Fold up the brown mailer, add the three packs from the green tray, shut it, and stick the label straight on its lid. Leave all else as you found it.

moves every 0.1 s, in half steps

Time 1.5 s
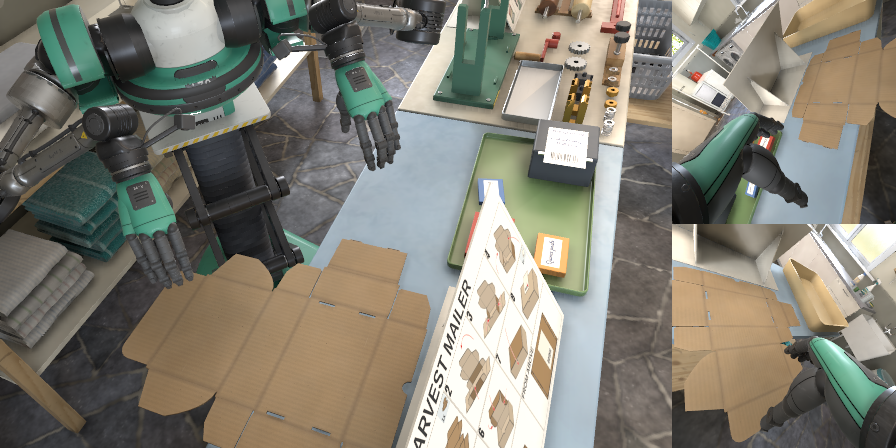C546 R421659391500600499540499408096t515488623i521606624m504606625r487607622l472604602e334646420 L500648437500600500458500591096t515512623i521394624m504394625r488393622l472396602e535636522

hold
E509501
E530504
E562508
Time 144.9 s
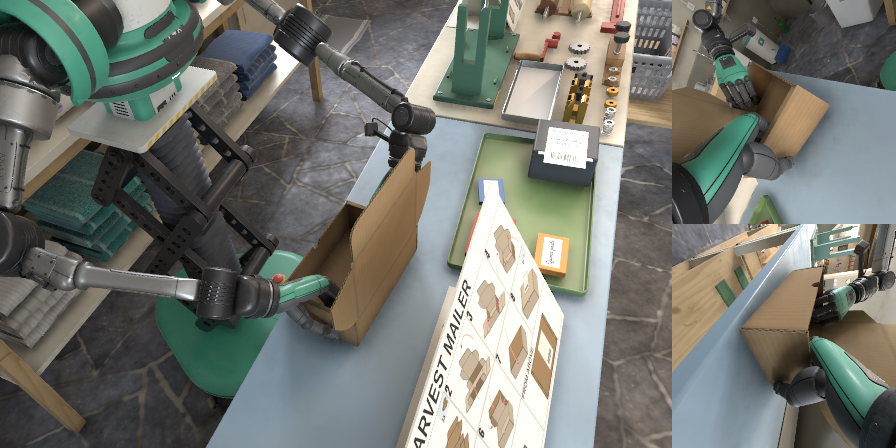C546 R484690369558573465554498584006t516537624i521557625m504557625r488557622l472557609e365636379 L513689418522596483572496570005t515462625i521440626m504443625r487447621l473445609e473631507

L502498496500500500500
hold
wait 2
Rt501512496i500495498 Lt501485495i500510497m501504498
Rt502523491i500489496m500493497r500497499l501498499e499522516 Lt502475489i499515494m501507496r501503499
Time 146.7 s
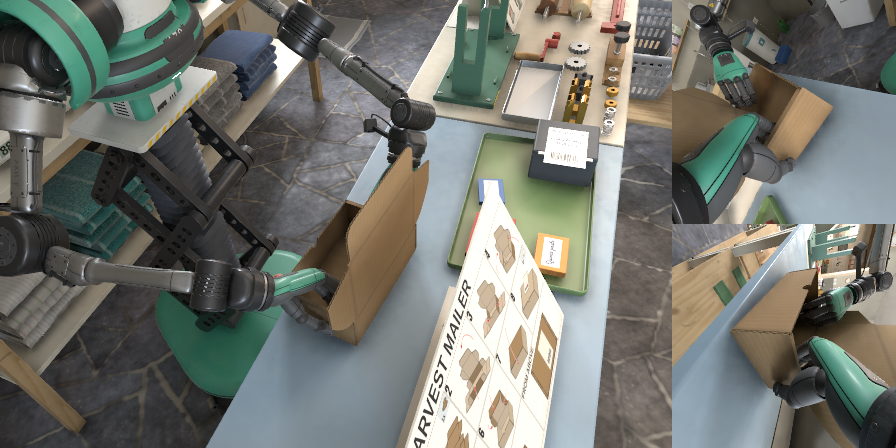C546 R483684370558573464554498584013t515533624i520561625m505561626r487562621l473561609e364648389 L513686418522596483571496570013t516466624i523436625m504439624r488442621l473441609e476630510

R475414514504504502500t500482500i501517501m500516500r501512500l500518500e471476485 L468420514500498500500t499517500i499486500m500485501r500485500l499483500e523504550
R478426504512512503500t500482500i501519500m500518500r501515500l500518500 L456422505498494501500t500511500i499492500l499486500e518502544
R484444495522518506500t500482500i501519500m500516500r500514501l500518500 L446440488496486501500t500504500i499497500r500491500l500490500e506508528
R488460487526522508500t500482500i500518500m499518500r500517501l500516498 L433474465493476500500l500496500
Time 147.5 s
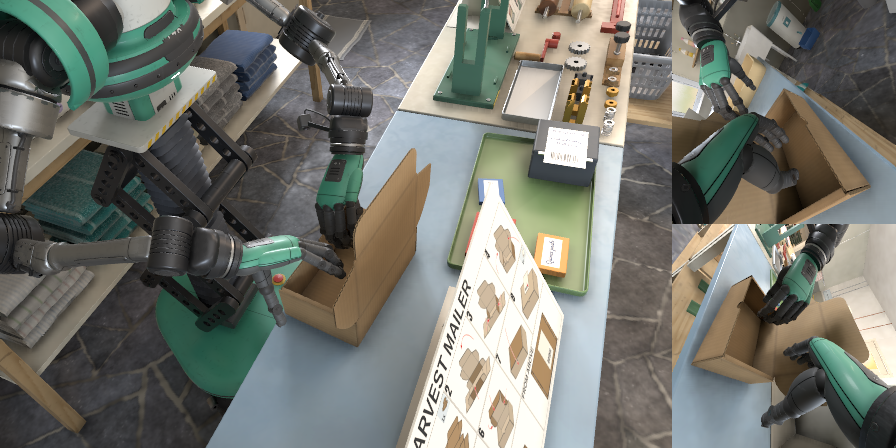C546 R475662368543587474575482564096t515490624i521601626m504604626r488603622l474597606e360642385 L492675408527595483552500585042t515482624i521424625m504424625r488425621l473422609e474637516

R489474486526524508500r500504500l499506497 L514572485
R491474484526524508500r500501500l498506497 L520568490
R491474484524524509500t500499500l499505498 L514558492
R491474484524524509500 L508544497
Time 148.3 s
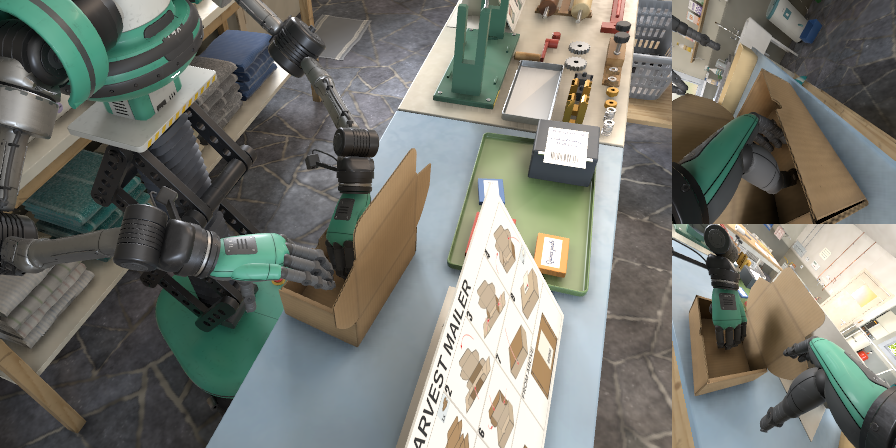C546 R470652363527596497593475526096t515488623i521601626m504607625r488607622l472604602e361638382 L495692405528594482551502586042t515482624i520426625m504424625r488425621l473422609e469640512

R490476483526524508500l501500500
R490476483527524509500l500501500
R490474483527524509500 Li501498501
R491476484524524509500
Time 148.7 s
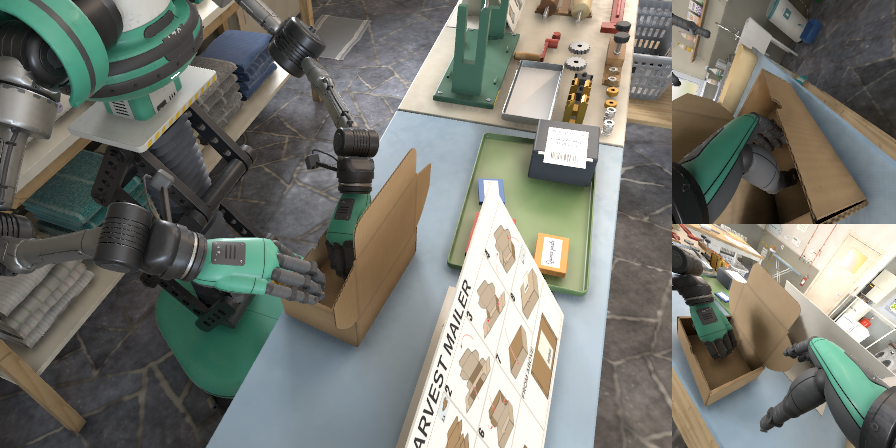C546 R467647360522597512597478503096t515488623i521601626m504607625r488607622l472604602e361636380 L495692405528594482551502586042t515482624i520426625m504424625r488425621l473422609e469640512

R495480481523524507500e528518507
R508488474523526507500e586570540 L502508503
R527506472523526507500e629584561 Li501497500
R550528470522524506500e630554555
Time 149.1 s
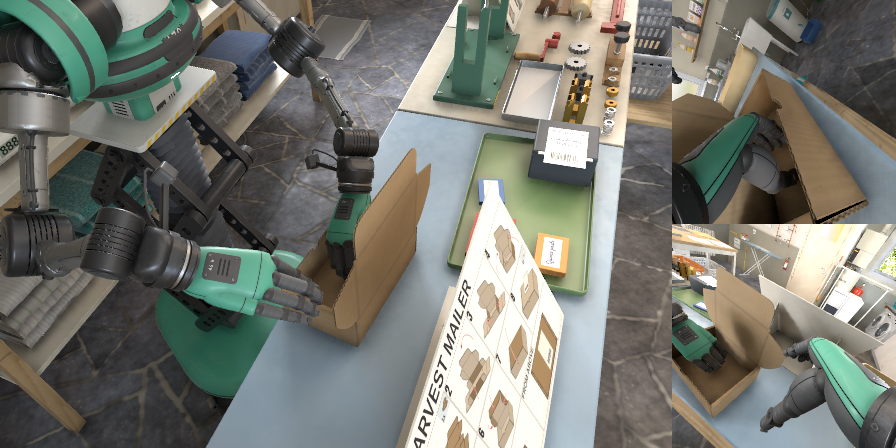C546 R468644355521594528596485478096t515488623i521601626m504607625r488607622l472605602e377646387 L495692405528594481551502586042t515482624i521426625m504424625r488425621l473422609e469641512

R567544466519524505500e609522541
R576554465515522506500e588502526
R581558464511522504500e573490517 Li501497501
R582560463510522503500e567482512 Lt500501500
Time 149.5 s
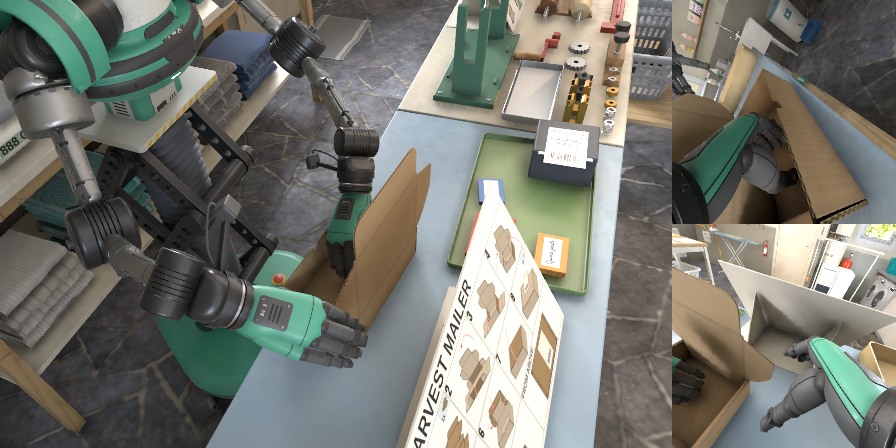C546 R484654348523590538592494460096t515488623i521601626m504607625r488607622l472605602e398648393 L495692405528594481551502586041t515481624i521425625m504424625r488425621l473422609e469641512

R579560462511522502500e563474507
R579560462511522502500e561464501
R569550468507518502500
R537528482501510502500
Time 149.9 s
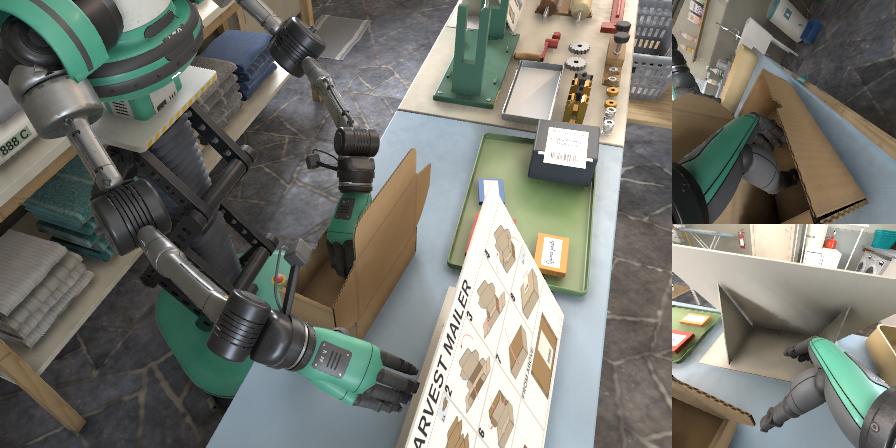C546 R500666340527586543585500447096t515488623i521601626m504607625r488607622l472605602e411640393 L495692405527594481551502586042t515482624i521425626m504424625r488425621l473422609e469640512

hold
R502502499
hold
hold
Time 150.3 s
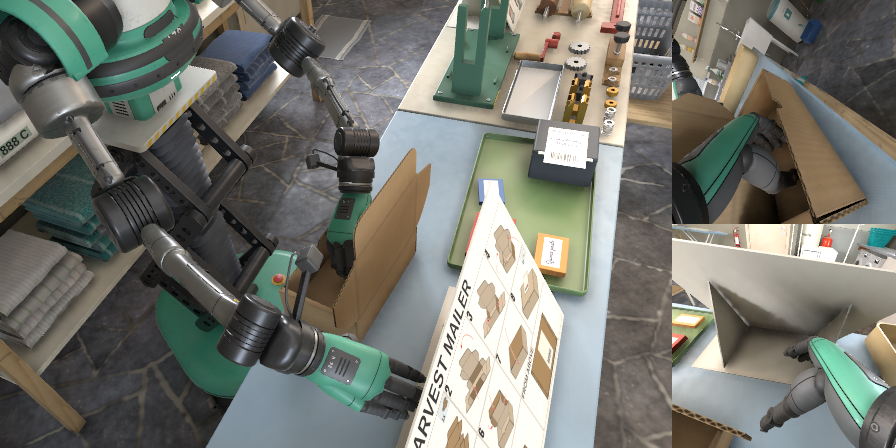C546 R501667340527587542584500446096t515488623i521601626m504607625r488607622l472605602e412639393 L495692405528594481551502586042t515482624i521425626m504424625r488425621l473422609e469640512

R510494520501496502500e514504515 L501512502
R516488541502494503500e526510531 L501516502
R499488541501496502500e516522538 Li501496500
R479494531e499532536
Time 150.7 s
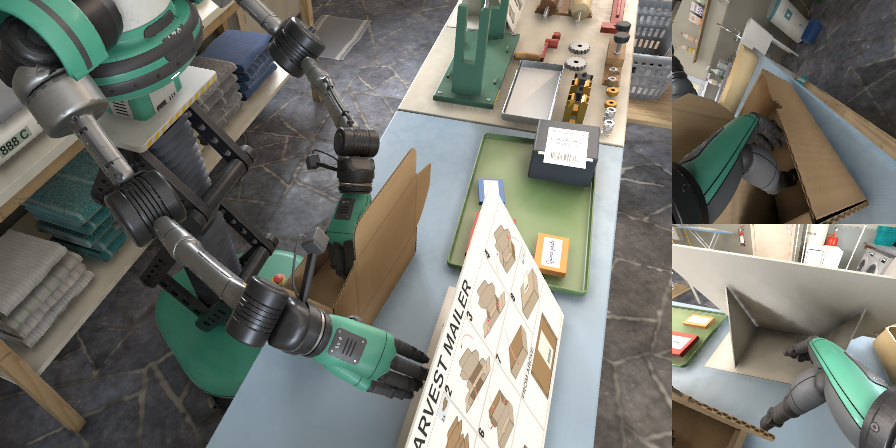C546 R502665347525587543585501448096t515488623i521601626m504607625r488607622l472605602e415642398 L495692405527594481551503586042t515482624i521426625m504424625r488425621l473422609e469641512

R471500522504498499500e493530530 Li501495500
R475502519508498497500e494524525 L500516503
R479498521511500494500t501497499e497520525
R482496526512500493500e501518527 L502516503
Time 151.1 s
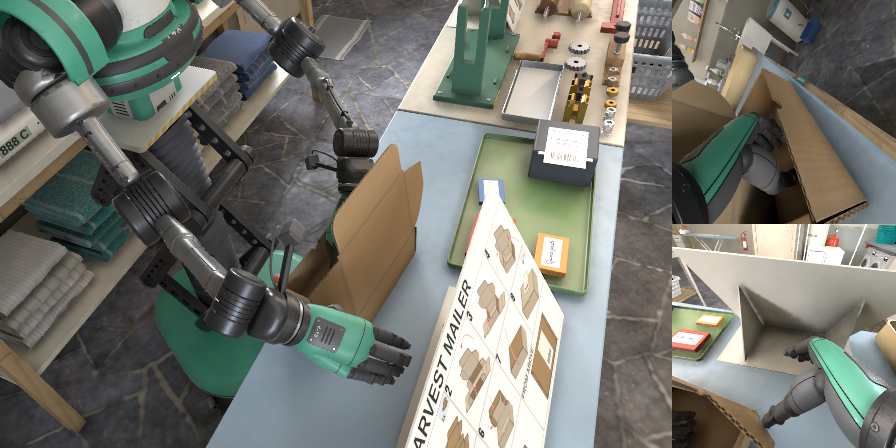C546 R497665351528584547586501448096t512492624i521601626m504607625r488607622l472605602e413648404 L495692405528594481551502586042t515482624i521425625m504424625r488425621l473422609e469641512

R489492528517500492500t504493498e506514528
R494490532520500490500t505492498e513508530 Lt501500501i501495502
R501488532520500490500t505492498e520502533
R509486531520500490500t506493498e526496531
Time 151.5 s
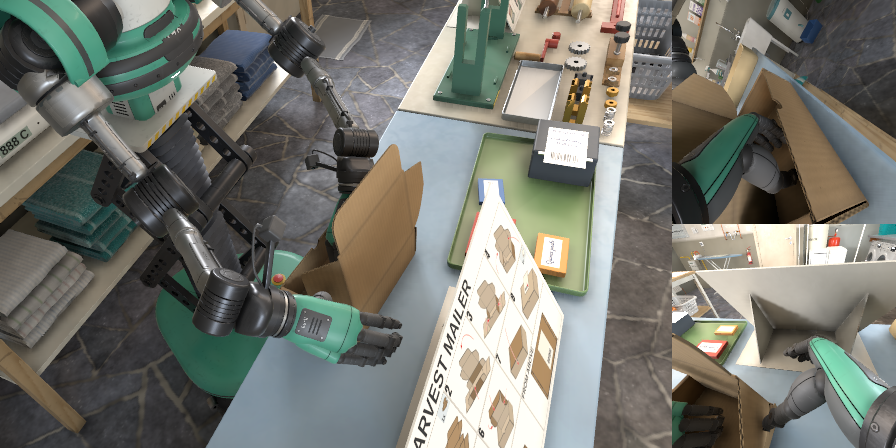C546 R495662358534575557586501448096t513488623i521601626m504607625r488607622l472605602e416650411 L495692405528594481551502586042t515482625i521426625m504424625r488425621l473422609e469640512

R517484530522500489500e529492528 Li501494501
R522482526520500490500t506497499e530488523
R524482522517500492500t506499500e529486521 Lt501500500
R522484519512500493500t505501501e525486519 Li501493501
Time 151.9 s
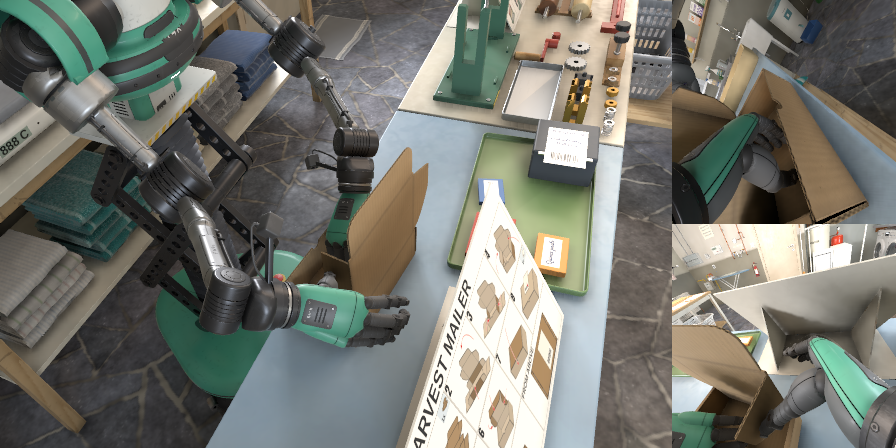C546 R498658365539563567586501449096t515483621i521601626m504607625r488607622l472605602e422648416 L495692405528594481551502586041t515482625i521426625m504424625r488425621l473422609e469641512

R514490509508502497500t505503501
Rt504504501
R504500499t503504501
Rt503503501
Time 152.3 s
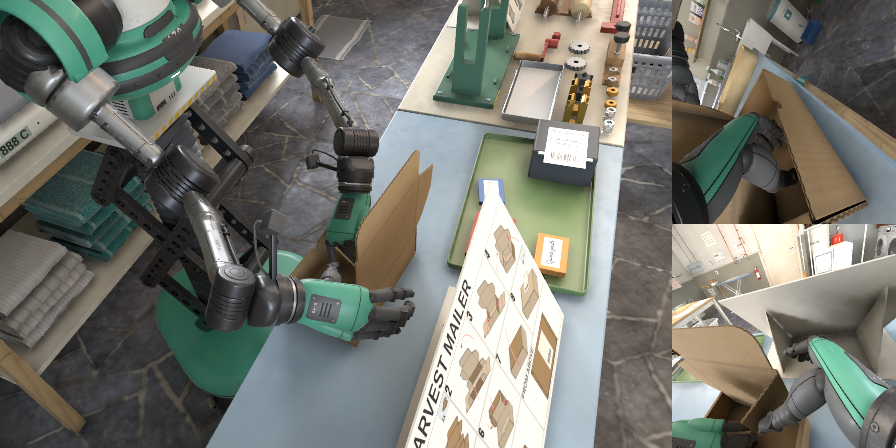C546 R500657366540560569586501449096t517485622i521601626m504607625r488607622l472605602e423646418 L495692405527594481551503586041t515481625i521425626m504424625r488425621l473422609e469641512

R503500498500500500500t503503501 Li501493501
R503500500503500500500t499508503i500497500m500494501r500494500l500496502
R502498503507502500500i500492500m500488500r500489500l501492504e515490514
R502498506508502501500i500492499m500488500r500489500l501492504 Lt502501499i501492500
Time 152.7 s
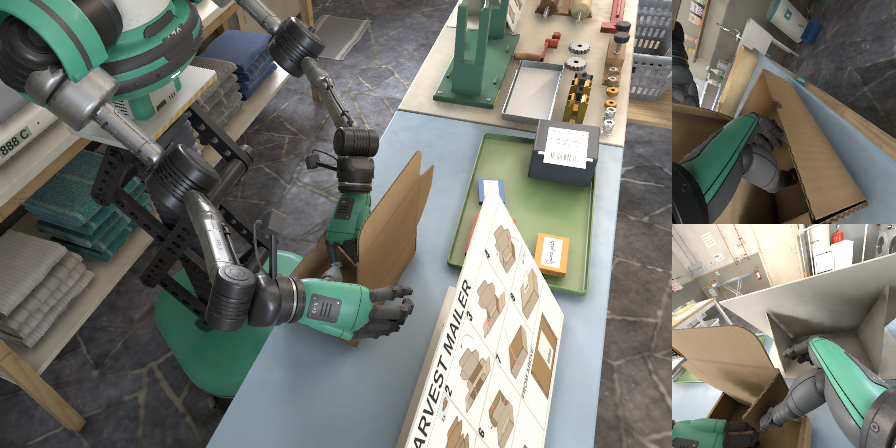C546 R500657366540559570586502449096t516489623i520598627m504603625r488603622l472602603e425645419 L495692405527594481551503586041t515481625i521425626m504424625r488425621l473422609e469641512

R502502509t500502501m500489500r500489500
R502502506i501493499m500488500r500489500l500494503
R501502504i501489500m500488500r500489500l500490503e506500511
R501502504i500487500m500488500r500488500l500486502e507498512
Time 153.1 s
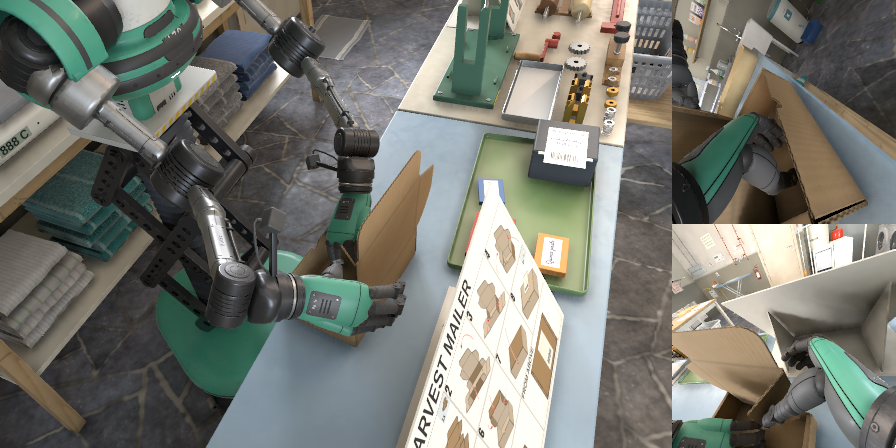C546 R500656368541558571585504448080t513492624i521586625m504585625r488587622l473592608e426645420 L495692405527594481552503586042t515482624i521425625m504424625r488425621l473422609e469641512

R501502504i500488500m500488500r500488500l500485501 Lt502501501
R501500504i500488500m500488500r500488500l500488500
R501502504i500488500m500488500r500488500l500488500 Li501493502
R502502503i500488500m500488500r500487500l500488500
